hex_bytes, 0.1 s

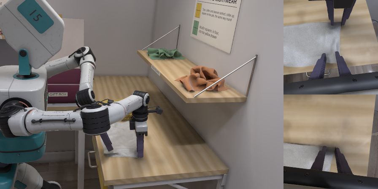R 56 681 1051, 9 100 2, 12 1 -99, 31. L -84 666 1060, 40 91 11, 26 0 -97, 32. Base. Camera 1504, 3 36 93, 100 -9 0

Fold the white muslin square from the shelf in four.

800800800800800800C257EB80282A800800800C05800800800
